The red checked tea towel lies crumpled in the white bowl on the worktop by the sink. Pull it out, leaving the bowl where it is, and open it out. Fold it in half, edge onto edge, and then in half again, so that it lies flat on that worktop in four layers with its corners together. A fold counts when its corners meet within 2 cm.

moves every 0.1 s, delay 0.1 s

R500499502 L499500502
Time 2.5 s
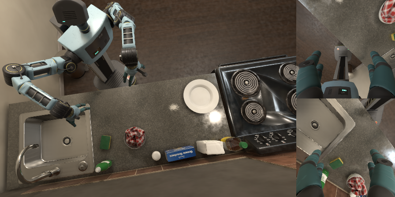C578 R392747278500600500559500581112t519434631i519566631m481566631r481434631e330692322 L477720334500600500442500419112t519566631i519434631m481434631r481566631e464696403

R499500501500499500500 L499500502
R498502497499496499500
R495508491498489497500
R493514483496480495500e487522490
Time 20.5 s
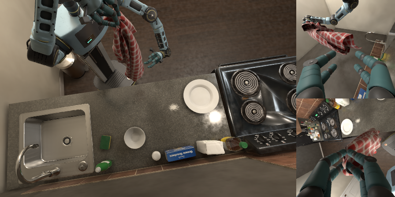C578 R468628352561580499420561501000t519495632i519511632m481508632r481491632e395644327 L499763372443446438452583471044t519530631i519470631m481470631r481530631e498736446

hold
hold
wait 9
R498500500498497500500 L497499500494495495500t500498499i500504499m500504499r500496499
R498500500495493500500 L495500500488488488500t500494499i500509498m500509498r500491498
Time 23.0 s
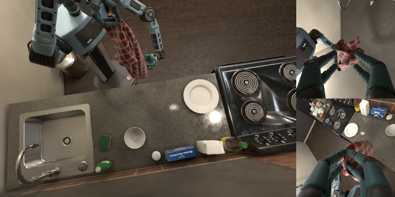C578 R468628352562579499443544431000t519495632i519511632m481508632r481491632e396645326 L490765370447442438576501435040t519528631i519472631m481472631r481528631e494742450

R498500500484479500500 L490501499477466465500e499501519
R498499500485480500500 L490500499477466464500e497502519
R497499500484480499500 L490501499477465464500e495504518
R498499500485481499500 L491501499478466466500e494505517
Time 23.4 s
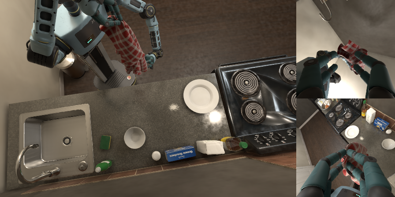C578 R468628352562579499461530413000t519495632i519511632m481508632r481491632e395645326 L487765369450445433585455474040t519528631i519472631m481472631r481528631e494742457

R498500500487483500500 L492501499481471471500
R498500500490487500500 L493501499485477477500
R498499501493492500500 L495500500491486485500
L497500500
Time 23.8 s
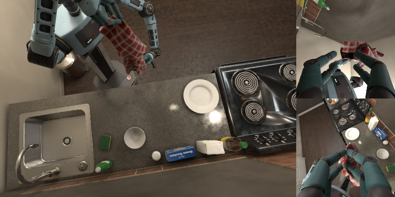C578 R468628352562578499479516404000t519495632i519511632m481508632r481491632e395645326 L485766368455446428568428512040t519528631i519472631m481472631r481528631e492744462

hold
hold
hold
hold
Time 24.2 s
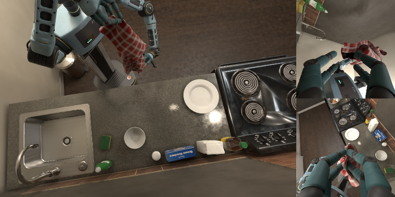C578 R468628352562578499480514403000t519495632i519511632m481508632r481491632e395645326 L485766368456447428564425515040t519528631i519472631m481472631r481528631e491744463

R498500500
hold
hold
R498499500500499500500
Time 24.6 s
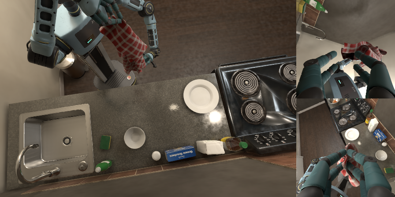C578 R468628352562578499480514403000t519495632i519511632m481508632r481491632e395645326 L485766368456447428564425515040t519528631i519472631m481472631r481528631e491744463

hold
hold
hold
hold
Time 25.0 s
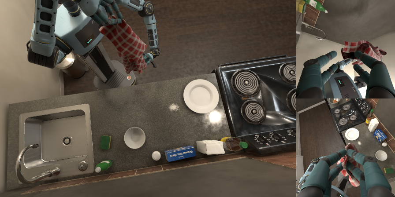C578 R468628352562578499481514403000t519495632i519511632m481508632r481491632e395645326 L485766368456447428565425515040t519528631i519472631m481472631r481528631e491744462

hold
hold
hold
hold
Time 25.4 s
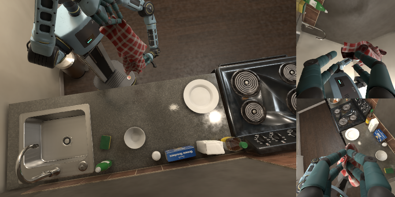C578 R468628352562578499481514403000t519495632i519511632m481508632r481491632e395645326 L485766368456447428565425515040t519528631i519472631m481472631r481528631e491744462

hold
hold
hold
hold
hold
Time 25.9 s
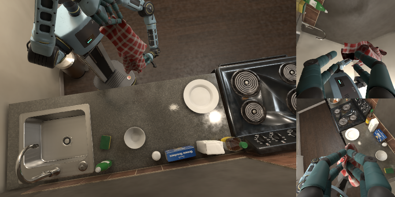C578 R468628352562578499481514403000t519495632i519511632m481508632r481491632e395645326 L485766368456447428565425515040t519528631i519472631m481472631r481528631e491744462

hold
hold
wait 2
L497497497501498500500
L494494493502497500500
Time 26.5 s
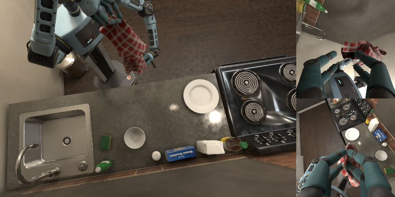C578 R468628352562578499481514403000t519495632i519511632m481508632r481491632e395645326 L485766368456447428565425515040t519528631i519472631m481472631r481528631e491744462

L491490487504495501500
L489488482505494501500
L488486479507493501500
L488486479507493500500t500499499i500501500m500501500
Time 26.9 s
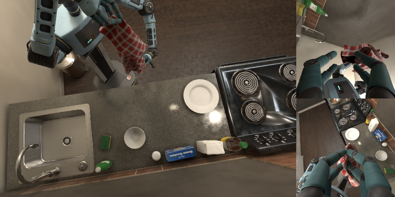C578 R468628352562578499481514403000t519495632i519511632m481508632r481491632e395645326 L482763364460450423564425516040t519528631i519472631m481472631r481528631e492744465

R498500500 L488486480507494500500t500495499i500506499m500506499r500494499
L490486481505495500500t500499500i500500501m500500501r500500501
L491488482503496501500t500497499i500505499m500505499r500495499e502498497
L493489484502497501500t500502501i500498501m500498501r500502501
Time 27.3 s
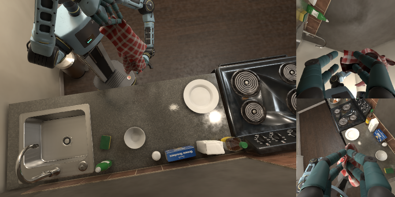C578 R468628352562578499481514403000t519495632i519511632m481508632r481491632e395645326 L479759357466455417564424515035t519526631i519474631m481474631r481526631e492743467

L494491487t500501500
L496493490
hold
L498497498
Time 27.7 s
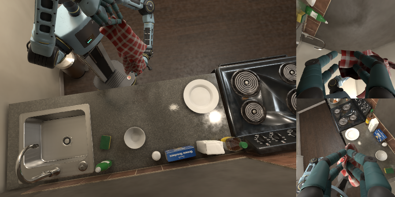C578 R468628352562578499481514403000t519495632i519511632m481508632r481491632e395645326 L478756352468456416564425515037t519527631i519473631m481473631r481527631e492742465

hold
hold
hold
hold
hold
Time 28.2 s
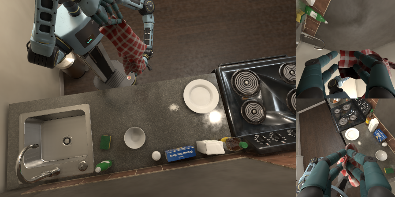C578 R468628352562578499481514403000t519495632i519511632m481508632r481491632e395645326 L478756352468456416564425515038t519527631i519473631m481473631r481527631e492742465

hold
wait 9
L498500498
L497500496
L497500494
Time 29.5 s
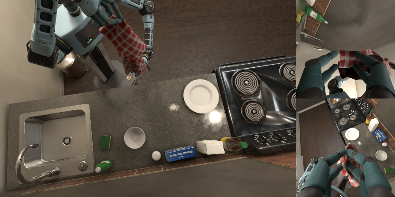C578 R468628352562578499481514403000t519495632i519511632m481508632r481491632e395645326 L478756352468456416564425515038t519527631i519473631m481473631r481527631e492742465

L498500494
L498500496
hold
hold
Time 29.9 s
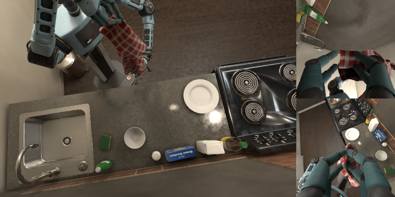C578 R468628352562578499481514403000t519495632i519511632m481508632r481491632e395645326 L477756350468456416564425515038t519527631i519473631m481473631r481527631e492743463

Lt500496501i500506500m500506500r500494500
hold
Lt500495500
L499499500t500494500i500506500m500506500r500494500
Lt500494500i500506500m500506500r500494500
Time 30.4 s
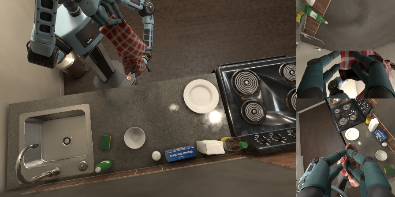C578 R468628352562578499481514403000t519495632i519511632m481508632r481491632e395645326 L477756350468456416564425515029t519523632i519478631m481478631r481522631e492743463

Lt500494500i500506500m500506500r500494500
Lt500494500i500506500m500506500r500494500
Lt500494500i500506500m500506500r500494500
Lt500494500i500506500m500506500r500494500
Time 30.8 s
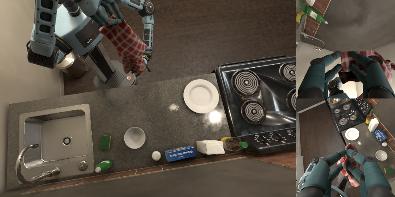C578 R468628352562578499481514403000t519495632i519511632m481508632r481491632e395645326 L477756350468456416564425515016t519516631i519484631m481484631r481516631e492743463

Lt500494500i500506500m500506500r500494500
Lt500494500i500506500m500506500r500494500
Lt500494500i500506500m500506500r500494500
Lt500494500i500506500m500506500r500494500
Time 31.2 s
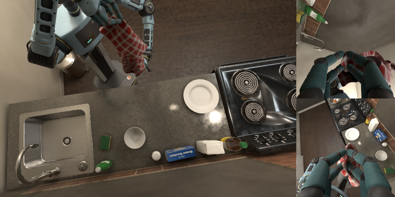C578 R468628352562578499481514403000t519495632i519511632m481508632r481491632e395645326 L477756350468456416564425515002t519509632i519491631m481491632r481510632e492743463

Lt500493499i500507499m500507499r500493499
Lt500493499i500508499m500508499r500492499
Lt500491496i500512495m500512495r500488495
Lt500482490i500526485m500526485r500474485
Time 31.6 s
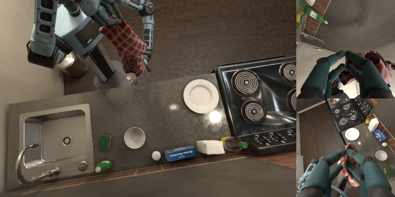C578 R468628352562578499481514403000t519495632i519511632m481508632r481491632e395645326 L477756350468456416564425515000t519507633i519492633m481492633r481508633e492743463

Lt500473483i500537474m500537474r500462474
Lt500472482i500539472m500539471r500460471
Li500538472r500461471
hold
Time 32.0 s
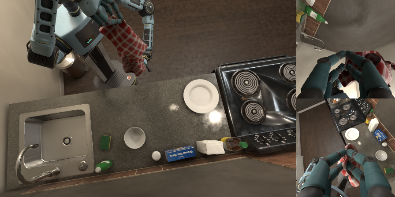C578 R468628352562578499481514403000t519495632i519511632m481508632r481491632e395645326 L477756350468456416564425515000t519505632i519494632m481493633r481508633e492743463

hold
hold
hold
hold
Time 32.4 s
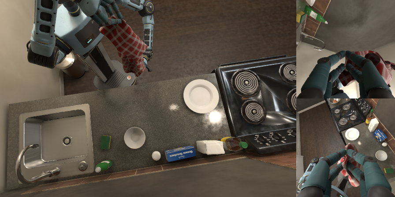C578 R468628352562578499481514403000t519495632i519511632m481508632r481491632e395645326 L477756350468456416564425515000t519505632i519494632m481493633r481508633e492743463

hold
hold
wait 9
R494502494501503501500 L502496504501500499500
R488505487502506502500e489501489 L506492509502500498500
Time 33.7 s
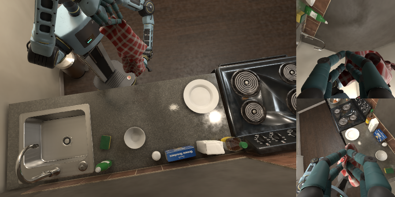C578 R468628352562578499481514403000t519495632i519511632m481508632r481491632e395645326 L477756350468456416564425515000t519505632i519494632m481493633r481508633e492743463

R480510476503510503500e480502482 L511485515503500496500
R474513468504512504500e475504478 L515480520504500494500
R470516462505514505500e471506477 L517477522505501493500
R469517461505515506500e471507479 L518476523505501493500
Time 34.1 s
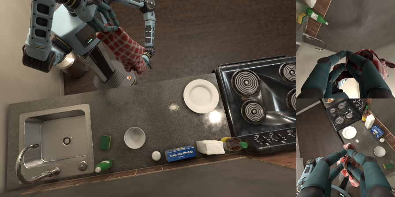C578 R463631345560580496472516405000t519495632i519511632m481508632r481491632e390646321 L481752354467460415561422513000t519505632i519494632m481493633r481508633e494739468

R472521465506516506500 L519476523505501493500
R475525470507516506500 L519475524506501493500
R480531477509517506500 L518471523508501491500
R483536483510518506500 L515464520510500488500
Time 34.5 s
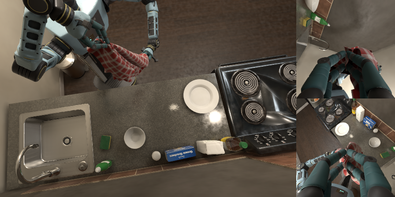C578 R454638333554584492454520413000t519495632i519511632m481508632r481492632e381649313 L487745361463469412555417507000t519505632i519494632m481493633r481508633e497728478

R485540487511518505500 L512455517513499484500
R485541488511518505500 L510448515515499481500
R485541488512518505500 L508444514517499479500
R485541487512519505500 L507442513518499479500
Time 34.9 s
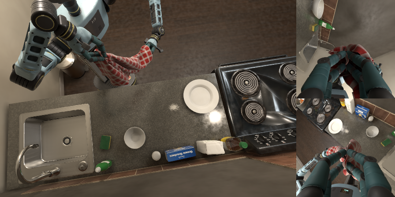C578 R450651327547588492437527428000t519495632i519511632m481508632r481491632e375655305 L492732367460488409541409494000t519505632i519494632m481493633r481508633e496714488

R485541487512519505500e482518486 L507441512518498479500
R486541488512518505500 L508441511519498479500
R488543492513519505500 L508442511519498479500
R491547497515520504500 L508442511519497478500
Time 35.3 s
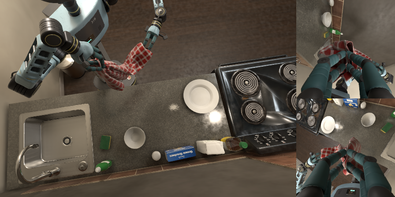C578 R445665323541591494421532447000t519495632i519511632m481508632r481491632e369662300 L494713371462517409518405475000t518505632i519494632m481493633r481508633e493702495

R495552503518521503500 L506442510519497478500e506472489
R498555508521522501500 L502440507520496477500
R500558512522523500500 L497438504521496476500
R500559514523524499500 L493436501521496476500
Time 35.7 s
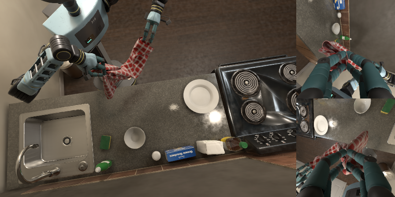C578 R443682323537593503411536474000t519495632i519511632m481508632r481491632e363670295 L497695375472545415496411454000t518505632i519494632m481493633r481507633e494693492

R500559514523524499500 L490435499521496475500
R500558514523524499500 L488435498521497475500
R500554514523523500500 L487436497521497475500e492436449
R501548514522521500500 L487437497521497476500e482435448
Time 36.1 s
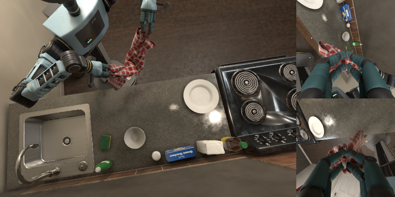C578 R444702328540590516409539509000t519495632i519511632m481508632r481491632e356681292 L496674375492569429475429434000t518505632i519495632m481494633r481507633e498677479

R502536512519517500500 L487441497520497477500
R502524509514513500500 L487446497519497479500
R501513506509507499500 L488458498515498484500
L491471499511498489500
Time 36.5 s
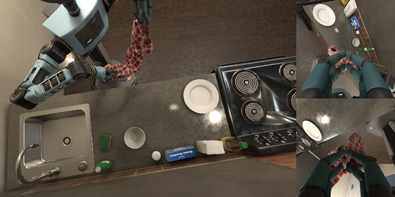C578 R445715332545585527413533537000t519495632i519511632m481507632r481491632e351688292 L492654375514583447463455419000t518505632i519495632m481494632r481507633e491657463

R500501502 L494485500506499494500
hold
hold
hold
